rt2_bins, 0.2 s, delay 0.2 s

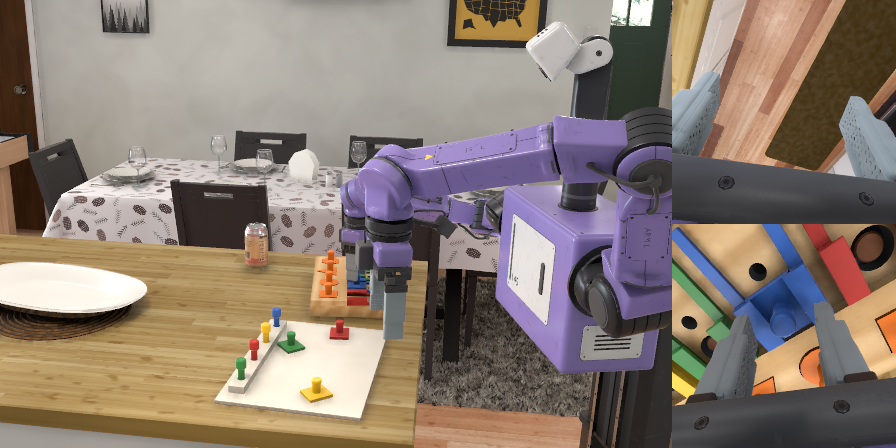R 353 -563 75, 0 0 -100, 54 84 0, 46. L 441 225 304, 0 0 -100, 0 100 0, 94. Base. Camera 659 1235 757, -13 -95 -29, -99 13 2

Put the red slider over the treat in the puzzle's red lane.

0 138 160 133 128 128 130 129 128 128 128 128 128 128 0 128 128 128
